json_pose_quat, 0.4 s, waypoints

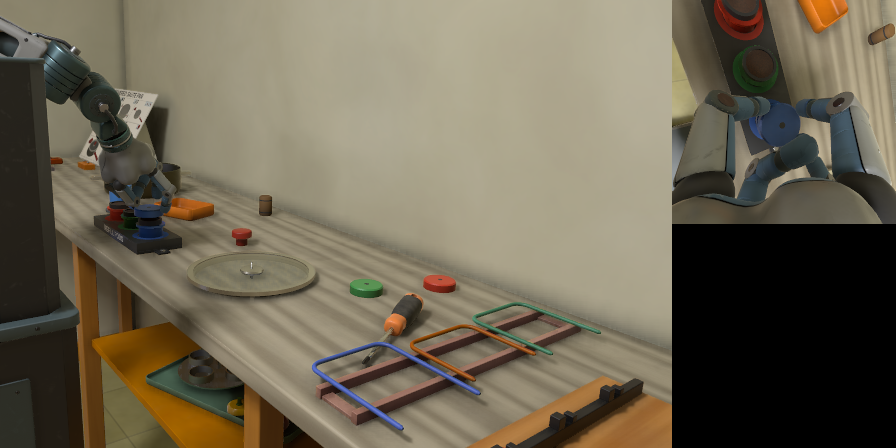R 239 -384 90, 32 -46 -83, -82 -57 0, 52, tips 0 -37 157, 33 0 157, 0 35 158, 24 0 98. Base. Camera -947 62 370, 76 -60 -24, -61 -79 4
{"arm": {"position": [0.239, -0.384, 0.090], "rotation": [0.136, 0.849, -0.441, 0.257], "gripper": 0.052, "thumb": [0.000, -0.037, 0.157], "index": [0.033, 0.000, 0.157], "middle": [0.000, 0.035, 0.158], "ring": [0.024, 0.000, 0.098]}, "base": [0.000, 0.000, 0.000]}

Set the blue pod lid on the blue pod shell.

{"arm": {"position": [0.239, -0.387, 0.083], "rotation": [0.135, 0.849, -0.442, 0.256], "gripper": 0.038, "thumb": [0.000, -0.033, 0.156], "index": [0.033, 0.000, 0.158], "middle": [0.000, 0.029, 0.156], "ring": [0.023, 0.000, 0.098]}}
